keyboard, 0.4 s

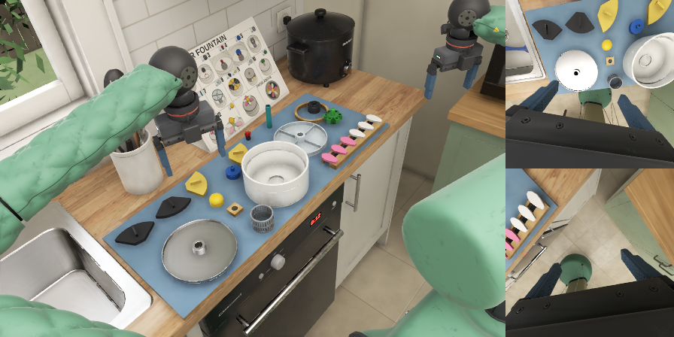R 472 610 946, 0 100 0, 96 0 28, 110. L -176 540 644, 0 100 0, 91 0 42, 110. Camera 799, -6 67 74, 100 10 0

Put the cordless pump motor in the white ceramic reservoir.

R> a17 f7 w9 e4 x40
